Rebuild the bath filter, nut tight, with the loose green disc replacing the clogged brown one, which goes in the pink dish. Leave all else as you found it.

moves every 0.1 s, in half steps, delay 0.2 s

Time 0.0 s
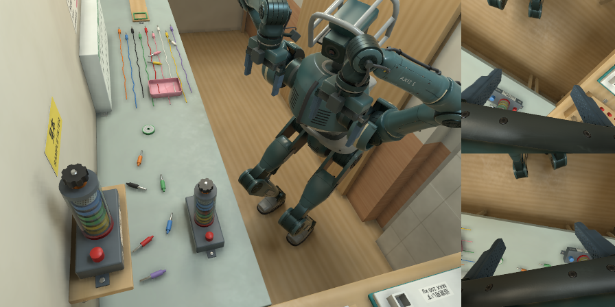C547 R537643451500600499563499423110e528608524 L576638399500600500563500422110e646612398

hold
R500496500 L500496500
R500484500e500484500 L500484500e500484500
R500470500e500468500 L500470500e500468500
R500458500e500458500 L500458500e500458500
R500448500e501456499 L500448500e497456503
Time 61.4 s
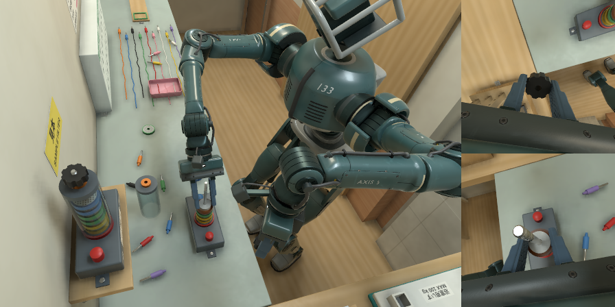C547 R501686368516579441404500473034e487631475 L530654326486598486528517594035e613606344

R500500500500500500493
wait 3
R500478500
R500452500
R500422500e507460505
R500404500e512450504
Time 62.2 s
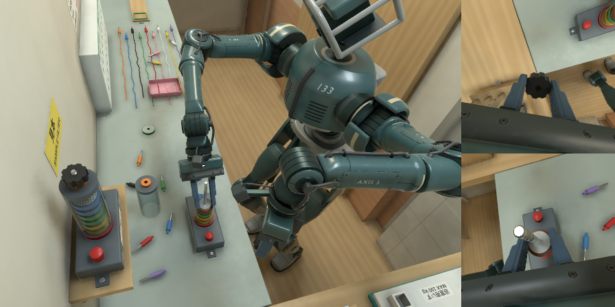C547 R501684368516579441404500473033e487630475 L530654326486598486528517594035e613606344

R500396500
R497398506500502500500
R482418530500512500500
R464446557500524500500
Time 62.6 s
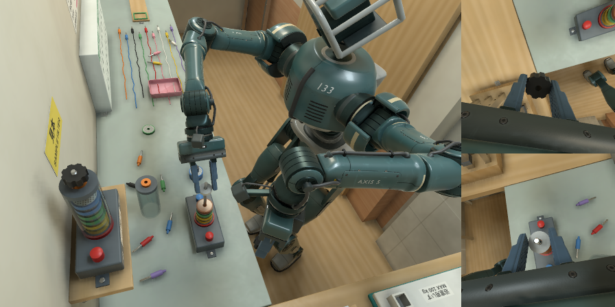C547 R501665368516579441404500473033e489621476 L530654326486598486528517594035e613606343

R455488576500530500500
R450524584500534500500
R452552580500532500500
R455564574502530500500e492496568
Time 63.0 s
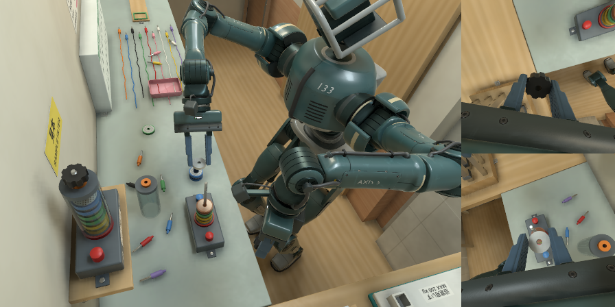C547 R494653379507579439401500488033e488612488 L530654326486598486528517594035e613606343

R457570573502528500500e495500560
R457572573500528500500e498502556
R457572573500530498500
R457570573500530498500
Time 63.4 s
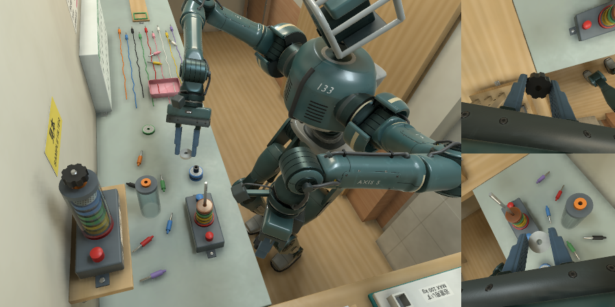C547 R484666396493579439401499511033e486612504 L530654326486598486528517594035e613606343

R455572574502530500500
R457572573502528500500e489540551
R460572571500528500500e487556551
R460574569500528500500e489566551
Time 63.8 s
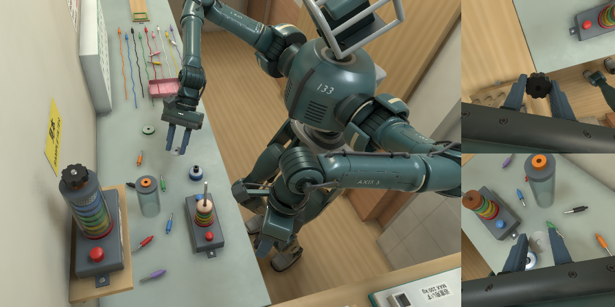C547 R475681412480579442406500533033e485614515 L530654326486598486528517594035e613606344

R471580550500520500500
R482586530500512502500
R492574513500506502500
R497556504
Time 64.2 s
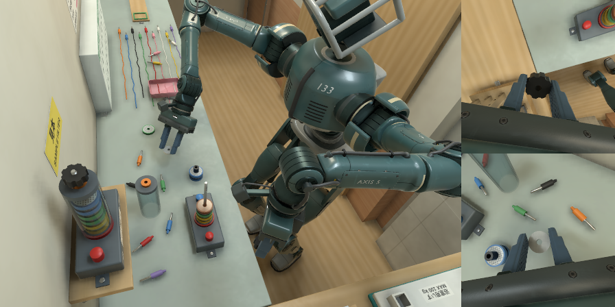C547 R467698426470579447413501550033e483627525 L530654326486598486528517594035e613606343

R498538500
R500522498
R500510500
hold
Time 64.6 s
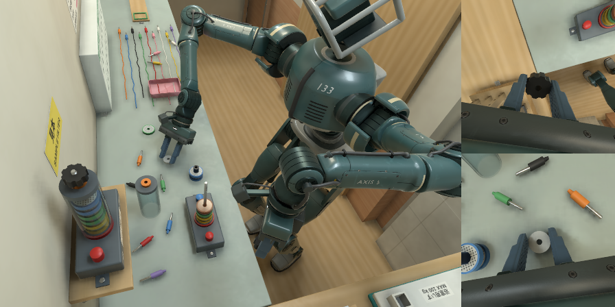C547 R465711427468579448415500552033e481636524 L530654326486598486528517594035e613606343

hold
R500502500502500498517
R500500500502500498521
R500496500
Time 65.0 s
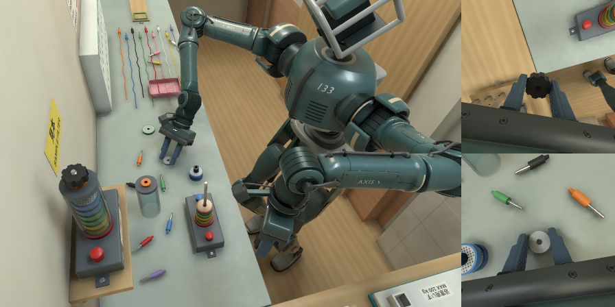C547 R465712427468579447414500552033e481636524 L530654326486598486528517594035e613606343

hold
hold
R500496500
R505478507e505484511
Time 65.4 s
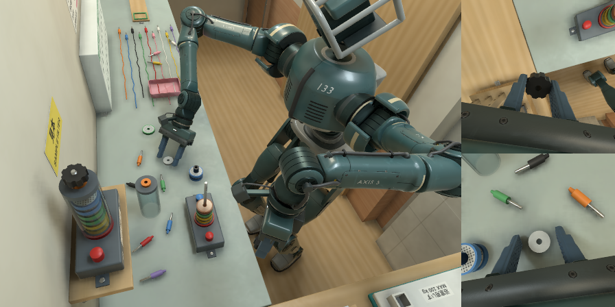C547 R466712427469579448414500552054e481636524 L530654326486598486528517594035e613606344

R515458510500498500500e508472517
R527442494500488500500e508462511
R537434467500478500503e506458489
R545440440500470500500e501460462
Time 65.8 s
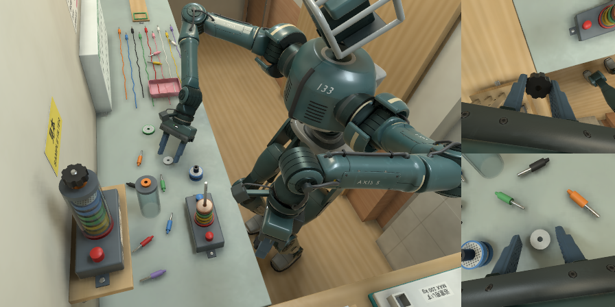C547 R467707428469579448414500551054e482633526 L530654326486598486528517594035e613606343

R548450422500466500500e498464441
R546456416500464500500e497470433
R544456415500462500500e499476433
R546456418500462500500
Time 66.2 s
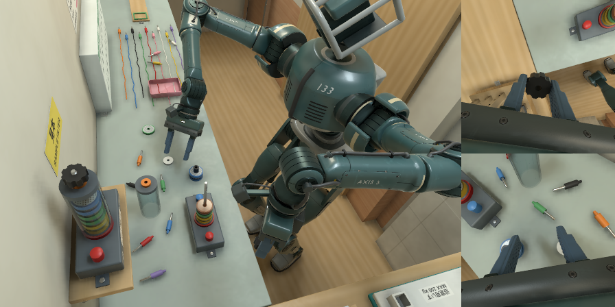C547 R476694417480579442406500533057e482624519 L530654326486598486528517594035e613606344

R546458418500464500500
R546458420500464500500
R546458418498464500503
R546464416498464500500
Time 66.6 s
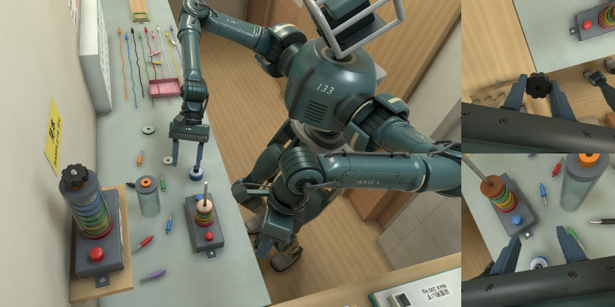C547 R486685399496579439400500506057e482621505 L530654326486598486528517594035e613606344

R545474413500466500500
R538508419500476500500
R528538429500486500500
R517546450
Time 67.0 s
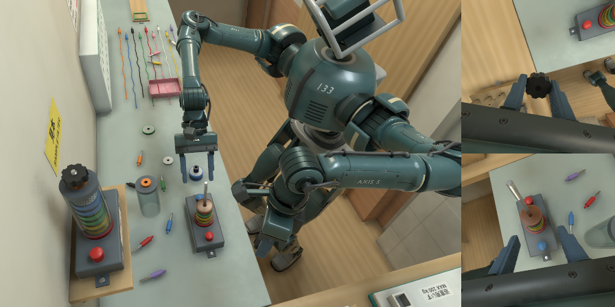C547 R496677380512579440402500480060e484625488 L530654326486598486528518594035e613606344

R508538469
R504522484498500502500
hold
hold
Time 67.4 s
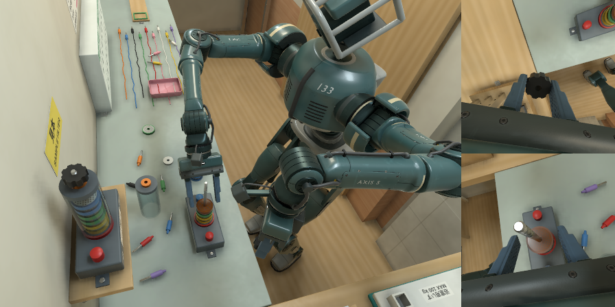C547 R501685369516580442404500473060e487631476 L530654326486598486528517594035e613606344

R498500502
hold
hold
R500506500500500500493
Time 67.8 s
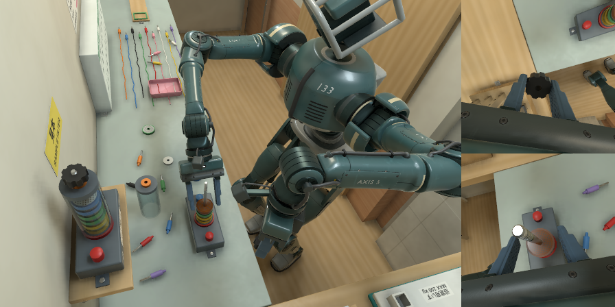C547 R501686368516579441404499473060e487632475 L530654326486598486528517594035e613606344

R500512500
R498510500500500500494
hold
hold
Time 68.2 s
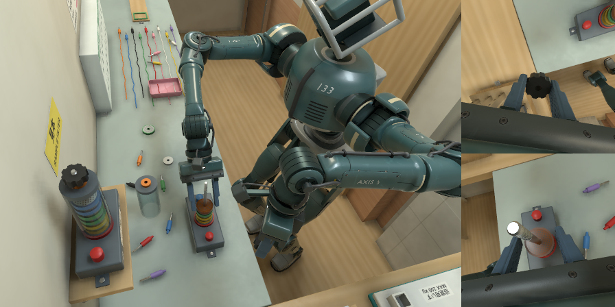C547 R501688368516579441404499473052e487633475 L530654326486598486528517594035e613606344

R502500500500500498493
hold
R498500500500500500493
hold
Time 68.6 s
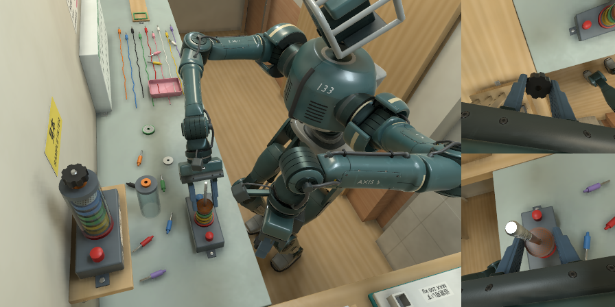C547 R501688368517579441404500473046e486633475 L530654326486598486528517594035e613606344

R500500500500500500493
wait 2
R500478500
R500452500
R500424500e507456505
R500406500
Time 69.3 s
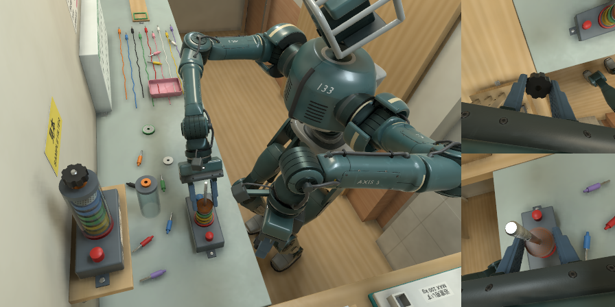C547 R501686368517579441404500473045e486632475 L530654326486598486528517594035e613606344

R500394500
R499396504500502502500
R495404521500504502500
R488420545500506500500
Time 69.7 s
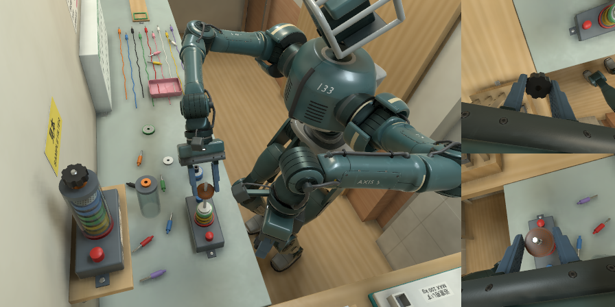C547 R501667368517579441404500473045e488623476 L530654326486598486528517594035e613606344

R481454574500510498500
R476490596500514500500
R473514603500514500500
R473524603500514500500e487498605
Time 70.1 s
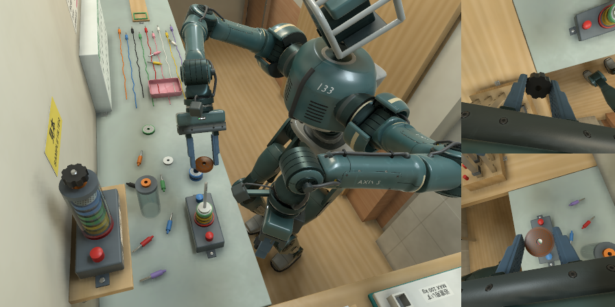C547 R499651377513579440402500478045e488615486 L530654326486598486528517594035e613606344

R473530601502514500500
R473530601502514500500
R474530599500514500500
R473530601500516500500
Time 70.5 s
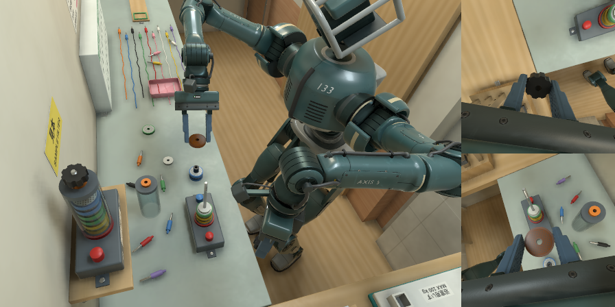C547 R493655400506579439401499489045e485614509 L530654326486598486528517594035e613606343

R473530601502516498500
R474530599502514498500e525530596
R473530601502514500500e533534598
R475528602500514500500e539544594
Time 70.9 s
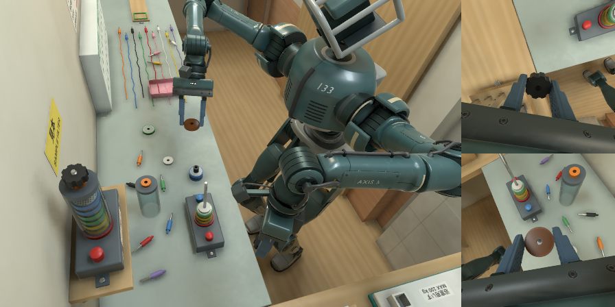C547 R487661422499579438400500501045e487620531 L530654326486598486528517594035e613606343

R475530602500514500500e546550591
R473530601502514500500
R473528601502516500500
R473530601502516500500
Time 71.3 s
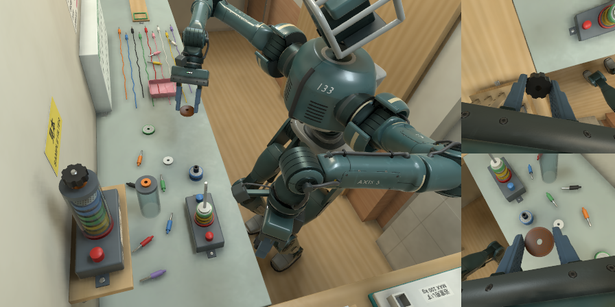C547 R481668444493579439401500511045e495629553 L530654326486598486528517594035e613606343

R473530601500514500500
R473530601500514500500
R473530601502516500500
R474528599502516500500e574556537
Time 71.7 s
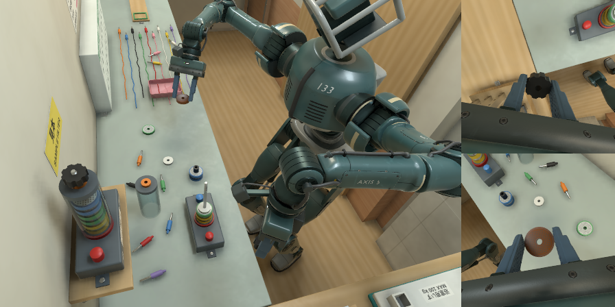C547 R475674466486579440403499522045e510643569 L530654326486598486528517594035e613606343

R473528601500514498500e574556531
R473530601500514498500e570548522
R473530603502516500500e568540518
R473528601502516500500e561532513
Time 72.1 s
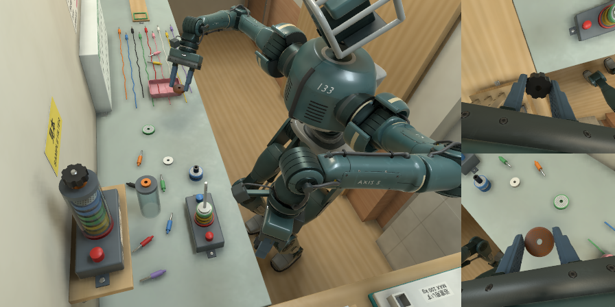C547 R469680488479579442406500533045e526655578 L530654326486598486528517594035e613606343

R473528601500514500500e553528508
R474530599500514500500e546522505
R474528597500514500500e538518503
R477524588502514500500e528512502
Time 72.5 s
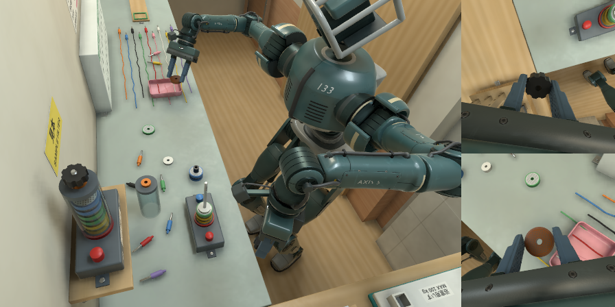C547 R463687511473579445410500544045e540663581 L530654326486598486528517594035e613606343

R482520570502512500500e520508501
R487514549500508500500e510506499
R492508525
hold
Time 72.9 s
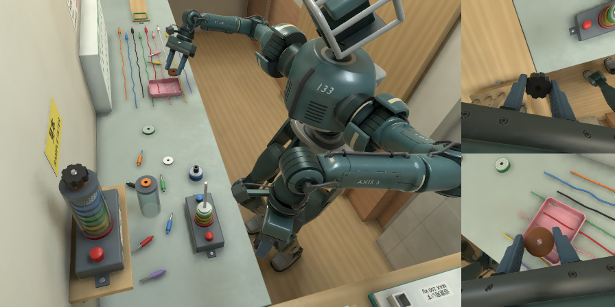C547 R459692530467579448415499552045e547666581 L530654326486598486528517594035e613606344

hold
hold
R486496486
R472498472
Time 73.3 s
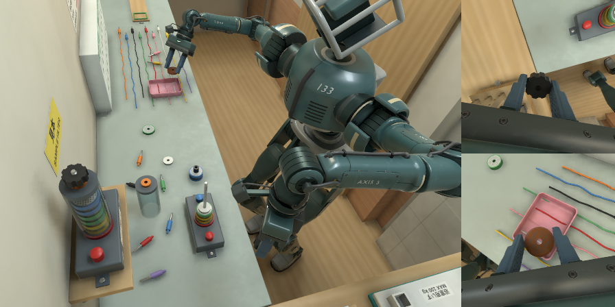C547 R458693533467579448416500554045e547666581 L530654326486598486528517594035e613606344

R463516464
R463540464
R475560476e477498495
R491568491e494504497
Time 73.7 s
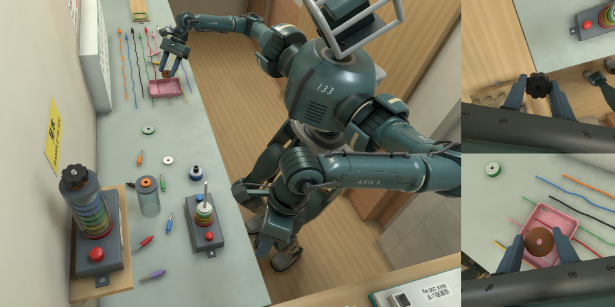C547 R451695527467579448415500553045e541663581 L530654326486598486528517594035e613606344

R500558500e502506498
R502542500e502502500
R500528500e502502500
R500518500e502502500
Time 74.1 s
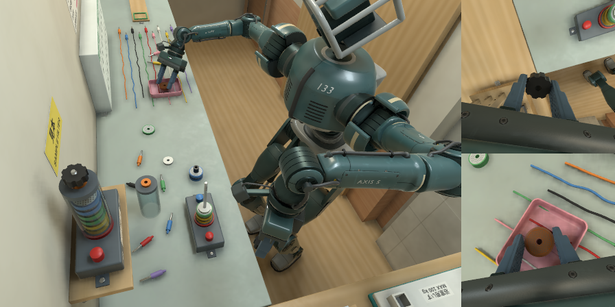C547 R449708525467579448416500554045e538663580 L530654326486598486528517594035e613606344

R500508500e500500500
Re500502500
hold
hold
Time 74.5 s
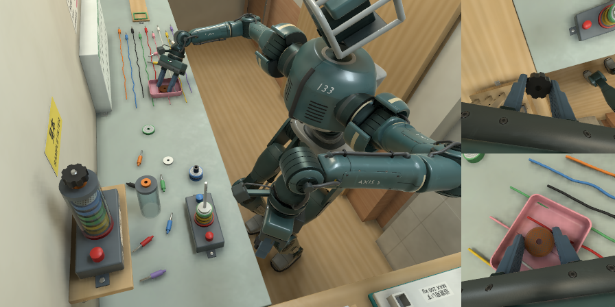C547 R449711525466579448416499554045e538663580 L530654326486598486528517594035e613606343

R500502500500500500510
R500500500500500500505
hold
R500494500
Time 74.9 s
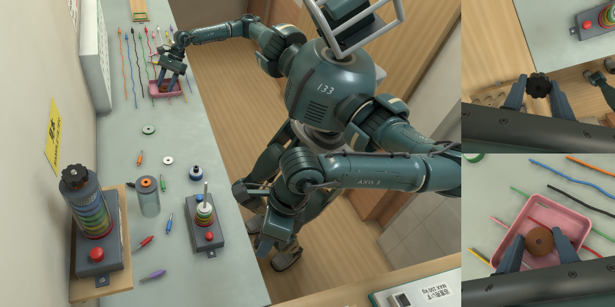C547 R449711525467579448416499554050e538663580 L530654326486598486528517594035e613606344

R500474500
R500452498
R498432486502502500500e492494499
R497426467502506498503
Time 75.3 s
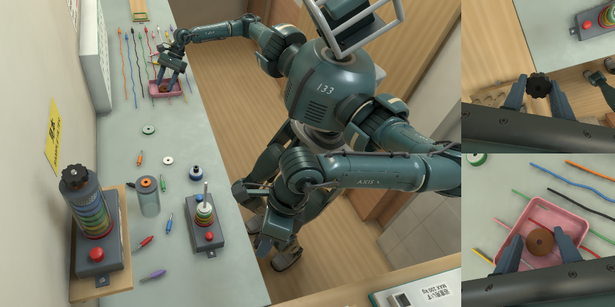C547 R449707525466579448416499554050e538663580 L530654326486598486528517594035e613606344

R491448436500512500500
R489478409500516500503
R487494395500516500500
R487498393500518500500
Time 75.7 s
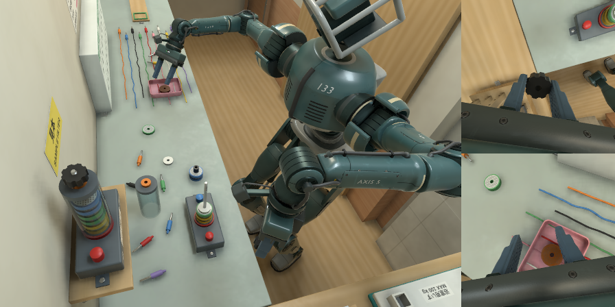C547 R448695515464579451419499559055e534660580 L530654326486598486528518594035e613606344

R487498393498518500500
R487500395498518500505
R487498395498520500500
R488500397500520500500
